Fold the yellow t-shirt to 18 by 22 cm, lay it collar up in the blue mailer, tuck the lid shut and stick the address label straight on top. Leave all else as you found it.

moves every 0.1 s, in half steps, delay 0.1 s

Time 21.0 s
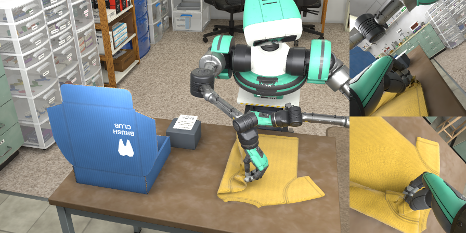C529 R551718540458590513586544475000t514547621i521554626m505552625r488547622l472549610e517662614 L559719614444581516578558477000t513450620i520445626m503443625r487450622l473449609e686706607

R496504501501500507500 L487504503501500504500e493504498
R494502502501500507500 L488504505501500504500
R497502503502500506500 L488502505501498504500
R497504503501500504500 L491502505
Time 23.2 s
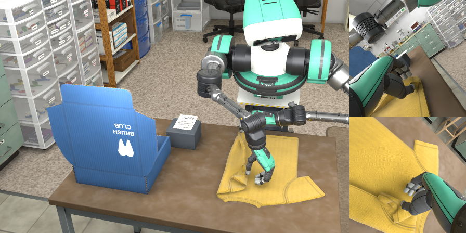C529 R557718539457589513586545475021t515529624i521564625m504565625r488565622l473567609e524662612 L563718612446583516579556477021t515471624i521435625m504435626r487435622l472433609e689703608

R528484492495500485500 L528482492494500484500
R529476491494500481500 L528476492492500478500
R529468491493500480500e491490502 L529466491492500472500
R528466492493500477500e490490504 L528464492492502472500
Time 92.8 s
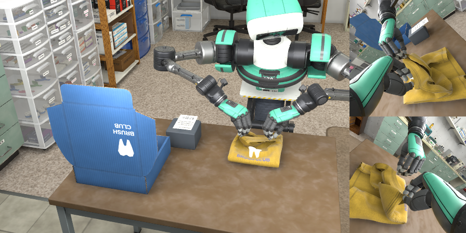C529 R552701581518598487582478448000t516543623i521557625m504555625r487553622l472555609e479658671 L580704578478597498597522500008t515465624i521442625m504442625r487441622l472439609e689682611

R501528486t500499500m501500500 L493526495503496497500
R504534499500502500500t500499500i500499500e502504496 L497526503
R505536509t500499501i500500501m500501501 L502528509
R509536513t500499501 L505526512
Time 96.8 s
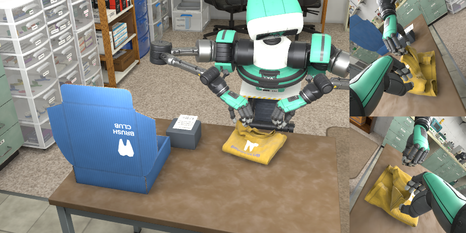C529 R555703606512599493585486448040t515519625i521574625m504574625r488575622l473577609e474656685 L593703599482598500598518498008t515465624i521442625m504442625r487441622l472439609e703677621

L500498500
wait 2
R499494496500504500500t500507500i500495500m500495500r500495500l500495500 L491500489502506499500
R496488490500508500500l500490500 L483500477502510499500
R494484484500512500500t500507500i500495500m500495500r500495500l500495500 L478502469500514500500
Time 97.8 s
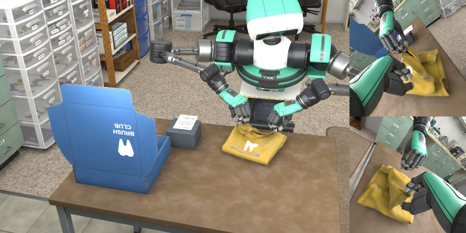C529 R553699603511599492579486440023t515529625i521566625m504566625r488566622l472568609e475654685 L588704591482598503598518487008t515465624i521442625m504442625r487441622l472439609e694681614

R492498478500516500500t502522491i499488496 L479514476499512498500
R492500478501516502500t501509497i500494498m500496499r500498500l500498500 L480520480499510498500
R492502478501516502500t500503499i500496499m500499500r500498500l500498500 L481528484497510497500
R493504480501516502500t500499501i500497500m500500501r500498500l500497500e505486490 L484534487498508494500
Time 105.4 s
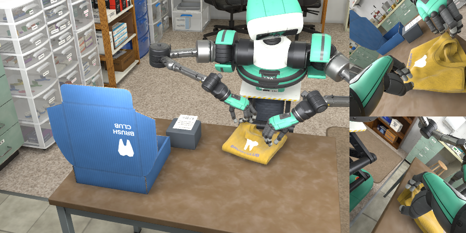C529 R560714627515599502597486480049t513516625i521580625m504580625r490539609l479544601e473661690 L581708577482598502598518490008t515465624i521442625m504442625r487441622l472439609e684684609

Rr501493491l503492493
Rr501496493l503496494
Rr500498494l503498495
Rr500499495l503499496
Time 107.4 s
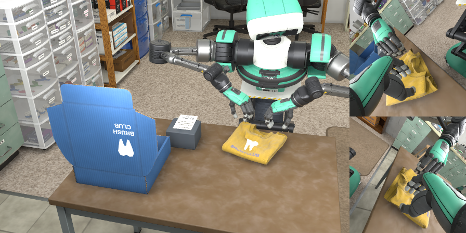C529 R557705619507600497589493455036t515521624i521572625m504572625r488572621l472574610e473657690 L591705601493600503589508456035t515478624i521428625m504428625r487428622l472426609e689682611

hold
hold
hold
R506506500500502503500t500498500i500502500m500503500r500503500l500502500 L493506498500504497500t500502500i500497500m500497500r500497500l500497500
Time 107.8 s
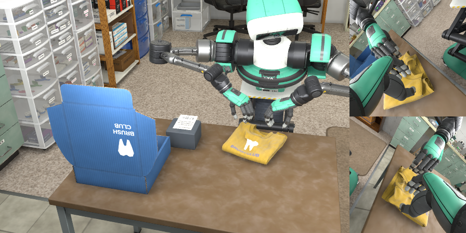C529 R557706618506600497588493453036t515521624i521572625m504572625r488572621l472574610e473657689 L591705603493600503588507453035t515478624i521428625m504428625r487428622l472426609e690682612

R513514500501504504500e502488487 L485514495499506496500
R514520498503506503500 L481520493497506497500i500498500
R514522498503506503500 L481522493497506497500
R513526500 L485526497
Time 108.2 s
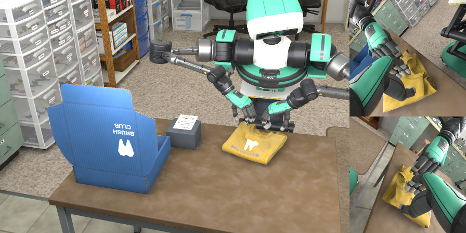C529 R559709618504600498586495450040t515520624i521574625m504575625r488575621l472576610e474655687 L589709602496600502586505450039t515480624i521426625m504426625r487425622l472423609e687683610

R509528498500504503500 L487526498499502498500
R506528498 L492528499
R506526500 L496528501
R501526502 L498528501
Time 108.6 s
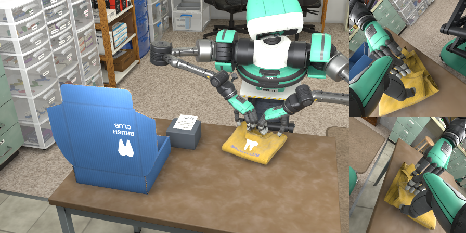C529 R561715617502600498585497448040t515519624i521574625m504574625r488575621l472576610e475656684 L586714601497600502586504448039t515480624i521426625m504426625r487425622l472423609e684685609

R500522500 L498522501
L500512500
Rm501501500 L501504502
Lm500499501
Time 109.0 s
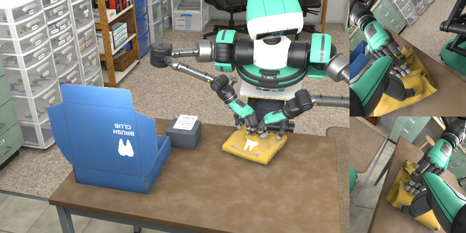C529 R561718617503600498585497448040t515519624i521574625m504574625r488575621l472576610e475658683 L586718601497600502586504448039t515480624i521426625m504426625r487425622l472423609e684687610

R501500502
hold
L500500500
R500508500 L500506500
R500514500m499500500 L498512501
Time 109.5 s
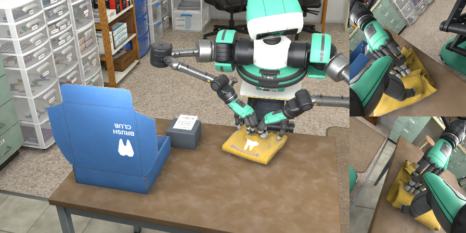C529 R561719617503600498585497448040t515519624i521574625m505575625r488575621l472576610e475658683 L586719601497600502586504448039t515480624i521426625m504425626r487425622l472423609e684687610

R500514500 L498512501m500500499
R502508499 L500506500
R502506499 L500504500t501501500
R500506500i501501501m500501501 Lm500498500
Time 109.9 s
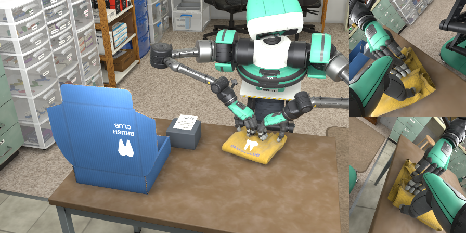C529 R561721617503600498585496448039t515519624i521574625m504574625r488575621l472576610e475659683 L586721601497600502586503448039t514480624i521426625m504427625r487425622l472423609e684688610

R500506500
L498504501
Lt501501500m500498500
R500506500m500502500 L500504500
Lm500497501
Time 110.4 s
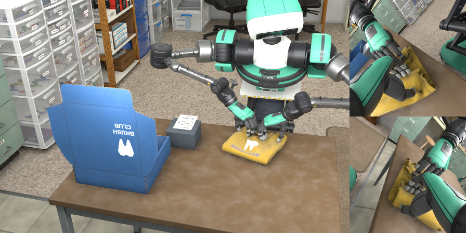C529 R561721617503600497585496448039t515519624i521573626m504573625r488575621l472576610e475659683 L586721601497600502586503448039t515481624i521426625m504427625r487425622l472423609e684688610

Ri500502500m500503500 L500506500
hold
Rm499503501
Ri500502500 Lt501502501
Rm499503501
Rt500503500i500498500m500499501r500498500l500498500 Lt501499501i500503500m500502500r500503500l500504500
R502504499t501507499i500497500m500499500r500494500l500494500 L498504501t501494499i500504499m500502499r500507500l500506500
R503506497t502522495i500489498m500494499 L497506503t502478495i499512498m500507498l500506500
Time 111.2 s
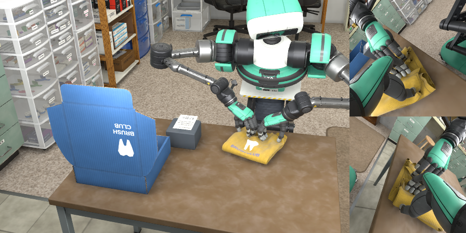C529 R561722617503600497585496448039t515520624i521574625m504574625r488575621l472576610e475659683 L586721601497600501586503449039t515480625i521426625m504426626r487426622l472424609e684688610

Rt503535488i500482495m500490497r500495500l500495500 L497506503t504464488i499518495m500510497r500505500l500504500
Ri500483496m500491498r500496500l500497500 Li499516496m500509498r500503500l500503500
Rt501513495i500490498r500495500l500496500 Lt501486495i500509498m500507499r500505500l500505500
Rt500500501i499494499m500497500r500495500l500495500 Lt500499500i500505499m500503500r500505500l500506500
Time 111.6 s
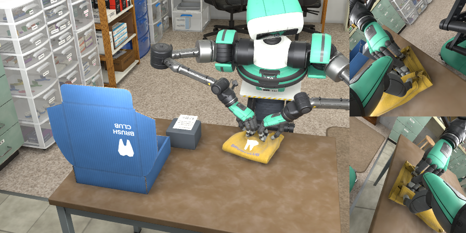C529 R562722617503600497585496448005t517545618i521564623m504566623r488568621l472569610e475659682 L586722602497600502586503448003t517455618i520438623m504435623r487433622l472430609e684688610

Rt499497502i499495499m500497500r500495500l501495500 Lt499506503i500502500m500502501r500505500l501506500
Rt499495503i500497500m500498501 Lt499512504i500499501m500500501r500505500
Rt499495502i500498500r500497500l500497500 Ll500502500
R500506500t500498501i500497500m500498500r500497500 L500502500l500502500
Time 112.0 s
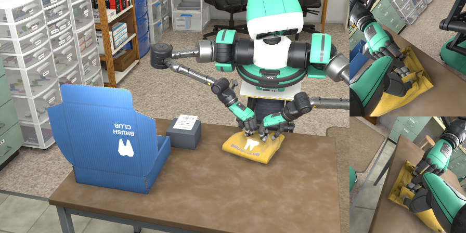C529 R562722617503600497585496448008t516541621i520563624m504564624r488563621l473564610e475659682 L586721602497600502586504448007t516460621i520439624m504437624r487438622l473437609e684688610

Rt500499501i500498500m500498500r500497500l500498500 L498504501
R500506500t500498501i500499500m500499500 L498506501t499503501
R500506500t500497501r500498500
Rt500497501i500500501m500500501r500498500l500499500 Lt500502501
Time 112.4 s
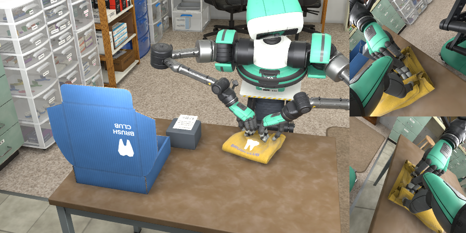C529 R562722617503600497585496448010t516537623i521561624m504563624r488560622l472562610e475659681 L585722602497600502586504448012t516465622i520437625m504437624r487439622l473439609e684688610

Rt500497501i500501501
Rt500497501
Rm500500501r500498500l500499500
R498508501 Lt500503501
Rt500507498i500497499m500498500 L497506500t501493499i500505499m500503500
R500506500t501517495i500492498m500496499 Lt502480492i500512496m500506498
Rt503526490i500488496m500493498l500499500 L497506500t504469485i500518493m501509497r500502499
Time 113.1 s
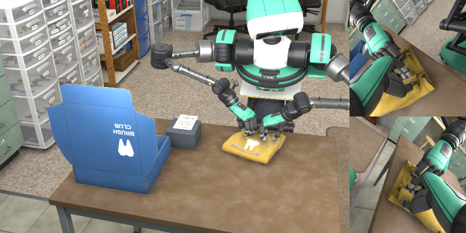C529 R562722616503600497585496448012t516534624i521560624m504562625r488559622l472560610e475659681 L585722602497600502586503448011t516464622i520438625m504437624r487440622l473439609e683689610

R500508500i500488496r500498499 L498504501i499516494m501509497r500503499l500502500
Rt502519492l500498500 Lt503477488i499515494m500508497
Rt501516494i499490497r500497500 L500504500t502478490i499515495m500507498r500503500l500502500
Rt501513495i499491498 Lt502482491i500513495r500503500l500502500
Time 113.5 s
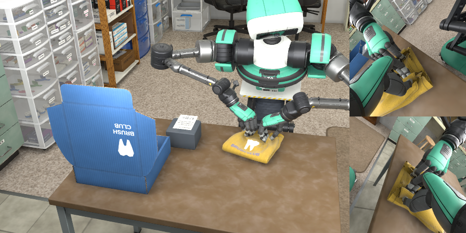C529 R563722616503600497585496448005t516540623i521559624m504560624r487557622l472559610e475659680 L585722602497600502585504448001t516457621i520441624m504441624r487441622l472441609e683689610

Rt501511496i500493498m501496499l500499500 Lt502485494i500512497m500506499r501504500l500502500
Rt501508497i500494498l500499500 Lt501489496i500510497m500505499l500502500
Rt502517493i500489496m500494498r500498499 Lt502480491i500515495m500507497
R500508500t503529485i499483493m500491497l500499500 L498506501t504470484i499520492m501510496r500504499l500502500
Rt504533482i499481492m500490496 Lt504470483i499520491
R500506500i499481492m501490496 L498506501t503470483m500510496
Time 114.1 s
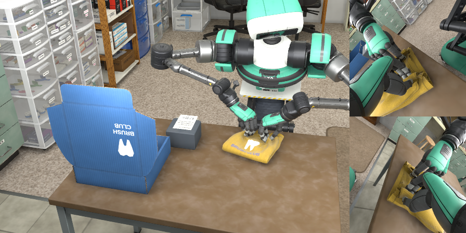C529 R563722616503600497585496448004t516539623i521558624m504558624r487556622l472557610e475659680 L584722602497600502585504448001t517458622i523442625m504442625r487444622l472444609e683689610

Rt504533482r500498500 Lt503469482i495520491m500511495l500501500
R500508500i499480492m501490496l500499500 L500508500r500504499
Rm500489496 Li494520491l500501500
Rt504534481r500497499 L499506498t505469483i503522491
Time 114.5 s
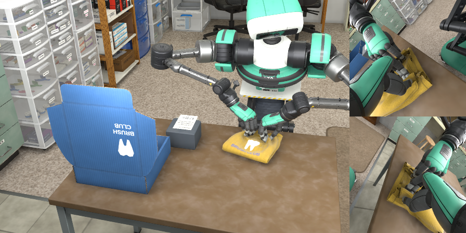C529 R563722616503600497585496448003t517540623i523558625m504558624r487556622l472556610e476659680 L584722603497600502585504448000t515457622i516442625m504443624r487445622l472445609e683689610

Ri496480491l501499500
Rm501489495
Rl500499500 L502506499m500511495r501503499l500501500
Lt501468482
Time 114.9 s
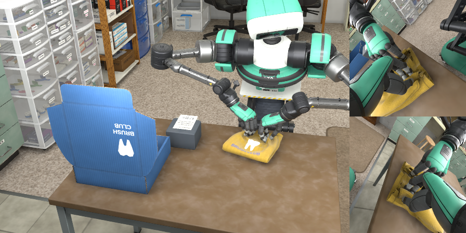C529 R563722616503600497585496448003t517539623i525557625m504558625r487555622l473555610e476659680 L584722603497600502585504448000t520457622i527442625m504443625r487445622l472446609e683689610

hold
hold
R498500501 L502500499
R498492501t503535480 L502492499
R497486500 L499484498m502511495r500504499
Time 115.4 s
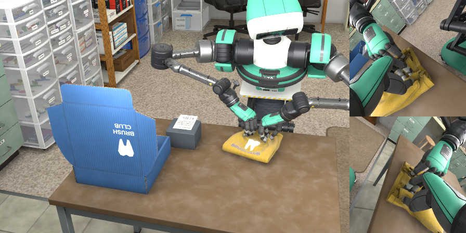C529 R563721616503600497585496448003t517539623i525557625m504558625r487555622l472554610e476659680 L584721602497600502585504448000t520457622i527442626m503443625r487446622l472447609e683689610

R499478498 L497478497
R499474498 L497474497t500470484i492520492m501511496
R499474498 L499474498t499477489i493516493m500509496
R499476498 L499476498t499485494i496513496m500506498l500501500
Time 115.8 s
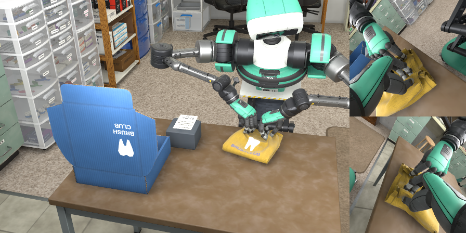C529 R563717616503600498585497448003t517540623i525557625m504558625r487554622l472554610e475658680 L584717602497600502586503448000t519457622i524442626m504444625r487448622l472447609e682687609

R497476497 L500478497t501486495
R497480497 L500480497
R499482498 L499482498r500502500
L499488498m500506497l500501500
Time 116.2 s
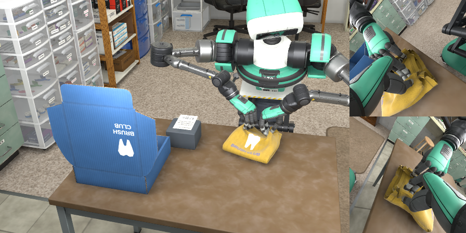C529 R562713615503600498585497448003t517540623i525557625m504558625r487554622l472554610e475656681 L584713601497600502586504448000t517458623i521442626m504444626r487448622l472448609e681686608

hold
hold
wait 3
L500502500
hold
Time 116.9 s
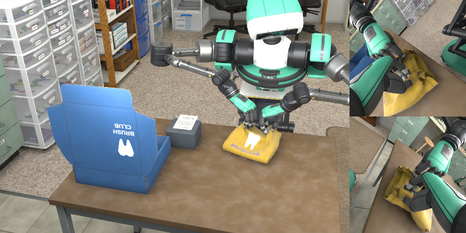C529 R562711615503600498585497448003t517540623i525557625m504558625r487554622l472554610e475656681 L584711601497600502586504448000t517458623i521442626m503444626r487449623l472449609e681685608

hold
hold
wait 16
R496488495503500497500 L499490498502500499500
R493478492505498496500 L498478494504500499500
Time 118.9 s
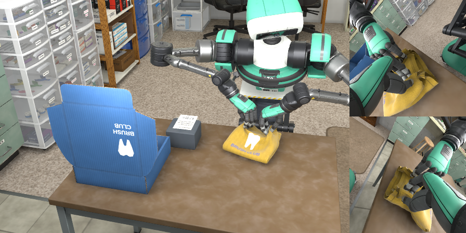C529 R562711615503600498585497448003t517540623i525557625m504558625r487554622l472554610e475656681 L583711601497600502586504448000t517458623i521442626m503444626r487449623l472449609e681686608

R492472491505498496500 L494472490507500499500
R491470489503498495500 L492472488507498499500
R490468485505498493500 L493468485506498498500
R488466484506498495500 L493464485506498498500
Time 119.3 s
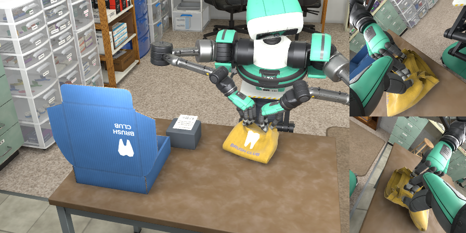C529 R561706613506600501586496449003t517540623i525557625m504558625r487554622l472554610e476656681 L582707599498600506586505449000t517458623i521442626m503444626r487449623l472449609e678684606

R488466484506498495500 L491466484507498499500
R487464482503498495500e503488495 L490466482507498499500
R487464479503498495500 L489466481t500482493i499514495m501507497e478480487
R486466478503500495500m500488495 L487466479504498499500t501479490i499516493m501508496
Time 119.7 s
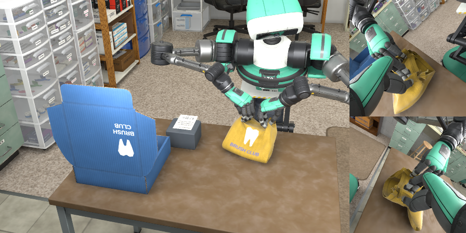C529 R558699609510599505586494450003t517540623i525557625m504558625r487554622l472554610e476654680 L581699596499599511586507450000t517458623i521442626m503444626r487449623l472449609e673682603

R486466478505500496500 L489466478504498499500t500482493i499514495m501507497r501502499
R486468478503498497500r501498500 L489468478506498500500t501479490i499517493m501508496
R486468478500498497500l500499500 L489468478t501475488i499519493m501509496
R486472478500498497500i494480491 L487472479503496500500t502472485i500521491m501511495
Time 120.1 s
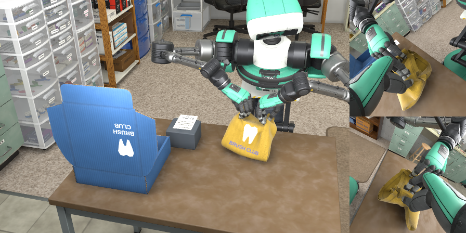C529 R555692605513599507586492450003t517540623i525557625m503558625r487554622l472554610e477653678 L578692591499599515587508451000t517458623i520442626m504444626r487449622l472449609e668678601

R486474478502498496500r500498499 L487474479503496500500t503468483i500523490
R486476478 L487476479t502469483r500502499
R487480479t504534481i490483493r500498499 L489478481501498502500t499476488i494517493m501510495l501501500
R490482482499498498500i490484493 L491480484t498484493i495513495m500507497
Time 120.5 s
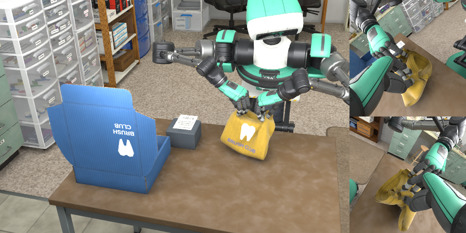C529 R553687600515599508587491451000t516542622i530554624m503557625r488553622l472554610e478652675 L575687587498599517588510453000t519458624i525443626m504444626r487450622l472449609e663675600

R495488491i492482492 L495488491500498500500r500502500
Rt507533482i496478490m502487495r500498500l500499500 L497496497
Li499514495
Rt506533481
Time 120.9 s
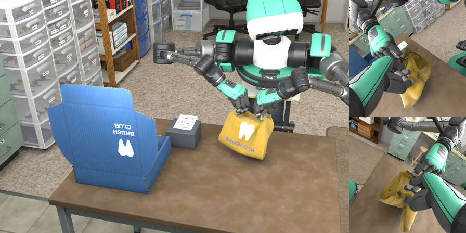C529 R551684597516598508587490452000t514543622i525557626m503558625r488552622l472553610e479652673 L574685585498598517588510454000t517458623i521442626m503444626r487451622l473450609e661673599

hold
Ri495477490
hold
Rl501499500
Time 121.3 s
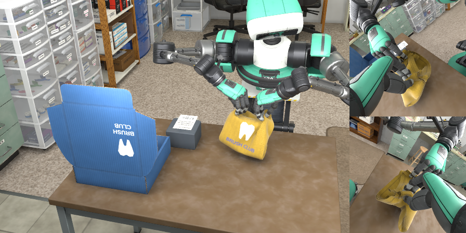C529 R551684597516598508587490452000t514543623i524558626m504558626r487551622l472553610e479652674 L574685585498598517588510454000t517458624i521442626m503444626r487451622l473450609e661673599

Rt508533481i498476489m501485493r500498499
hold
hold
Rt507534480
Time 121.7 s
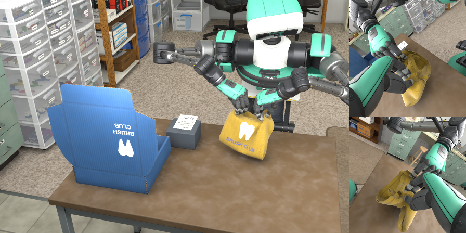C529 R551684597516598508587490452000t513543623i523558626m503558626r487551622l473552610e479652674 L574685585498598517588510454000t517458624i521442626m503444626r487451622l473450609e661673599

hold
hold
hold
hold
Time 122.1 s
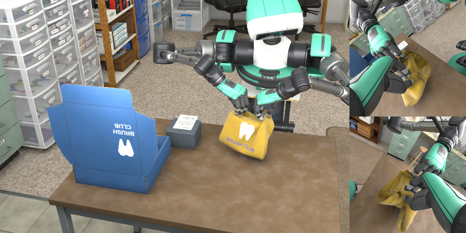C529 R551684597516598508587490452000t513543623i523557626m502558626r487551622l473552610e479652674 L574685585498598517588510454000t517458624i521442626m503444626r487451622l473450609e661673599

hold
R501490492500498500500 L502488493498498501500
R498478483497496500500 L502476487498494504500
R499470477496494501500 L503468482498492504500
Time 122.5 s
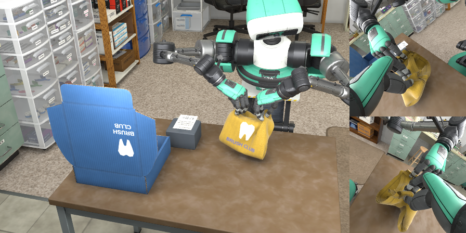C529 R551684597516598508587490452000t513543623i523557626m502558626r487551622l473552610e479652673 L574684584497599517588510455000t517458624i521442626m503444626r487451622l473450609e661673599

R499468477494492500500 L503468482498490504500
R500468476494490500500 L503466482497490505500
R500466476492490499500e514484480 L506464482494490505500
R502464475490490501500 L507462483492490507500
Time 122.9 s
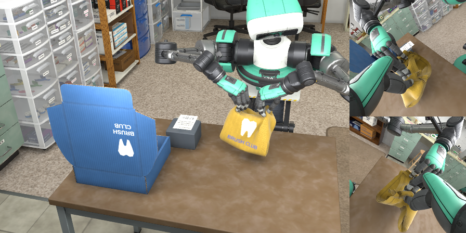C529 R551678591516599505590488458000t513543623i523558626m502558626r487551622l473552610e482650668 L574677580493599515591513460000t517458624i521442626m503444626r487451622l473450609e661671599

R502464477490492501500 L507464486492490507500
R503466479490492501500 L507466486491490508500e513484500
R501468480487492500500 L507468486490490506500e517482501
R503470482487490500500 L506472489490492506500
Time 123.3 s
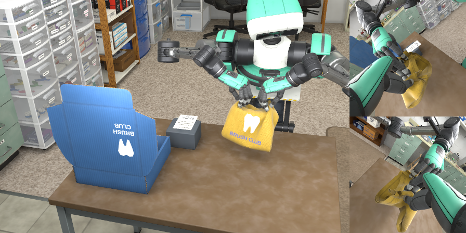C529 R551670586515599500592486465000t513543623i523558626m502558626r487551622l473552610e485648664 L576670576487599509593515466000t517458624i521442626m503444626r487451622l473450609e663667599

R503472485489492502500 L505474493490494506500
R504476486489492502500 L506478495491494505500
R504480489490494501500 L506482495493494504500
R503488495493496501500 L503488497495496504500
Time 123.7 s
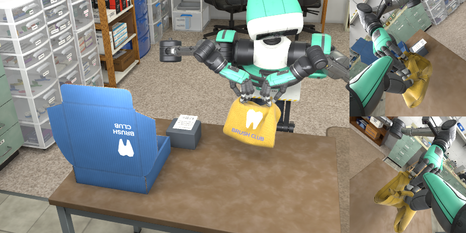C529 R552665582514599492595484472000t513543623i523558626m502558626r487550622l473552610e487646661 L577665574483599501594516470000t517458624i521442626m503444626r487451622l473450609e666665599

hold
hold
hold
B500499500
L501500502 B501494500
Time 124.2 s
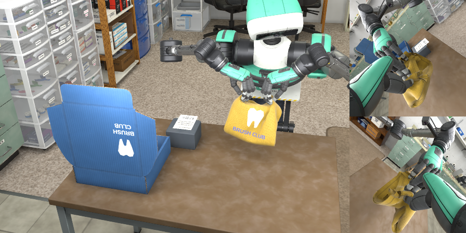C529 R552663581514598489595483474000t513543623i523558626m502558626r487550622l473552610e487646661 L577663574481598499594517471000t517458624i521442626m503444626r487451622l473450609e667665600

B503485500
B504476500
B505468500
B507460500
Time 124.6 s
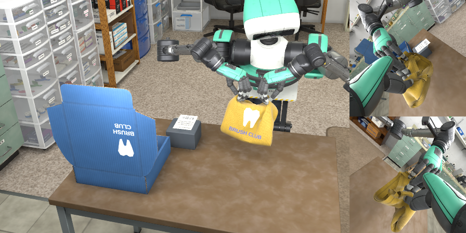C529 R547663582514598489595484474000t513543623i523558626m502558626r487550622l473552610e482646662 L572663574481598499594518471000t517458624i521442626m503444626r487451622l473450609e662665600

L498498501 B508453500
B509446500
B510440500
B511436500
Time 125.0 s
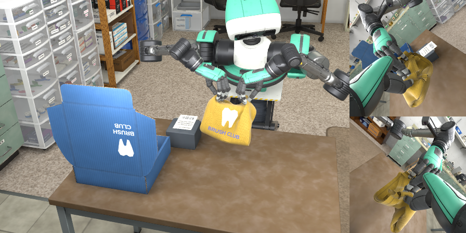C529 R528663584514598489595484474000t513543623i523558626m502558626r487550622l473552610e462646664 L552663576481598499594518471000t517458624i521442626m503444626r487451622l473450609e642665603

B512432500
B512430500
B512429500
B512429500
